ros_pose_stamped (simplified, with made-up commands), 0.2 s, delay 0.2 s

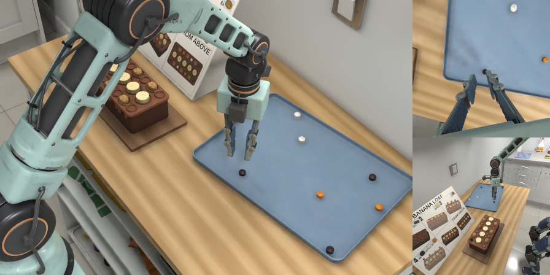R 538 67 78, 0 0 -100, 59 -80 0, 26. Base. Camera -61 -625 1066, 41 56 -72, 81 -59 0
pose: {position: {x: 0.5376, y: 0.0674, z: 0.0785}, orientation: {x: 0.950, y: 0.312, z: 0.001, w: 0.001}}
gripper: {position: 0.0260}
base: {forward: 0.0000, left: 0.0000, turn_left: 0.000}

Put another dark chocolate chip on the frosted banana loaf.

pose: {position: {x: 0.5379, y: 0.0554, z: 0.0639}, orientation: {x: 0.950, y: 0.311, z: 0.001, w: 0.002}}
base: {forward: 0.0000, left: -0.0001, turn_left: 0.000}
